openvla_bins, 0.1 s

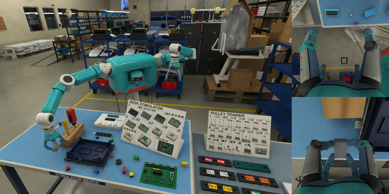R -572 314 1021, 3 89 46, 56 37 -74, 41, tips 0 -27 121, 28 0 122, 0 28 122, -28 0 122. L 215 -154 1239, 2 89 46, -86 25 -44, 126, tips 0 73 123, 73 0 123, 0 -73 123, -73 0 123. Base. Camera 800, -2 -89 -45

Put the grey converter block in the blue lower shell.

140 112 122 127 102 115 52 128 128 128 128 128 128 128 128 128 128 128 128 128 128 128 128 128 128 255 128 128 128 128 128 128 128 128 128 128 128 128 128 128 128
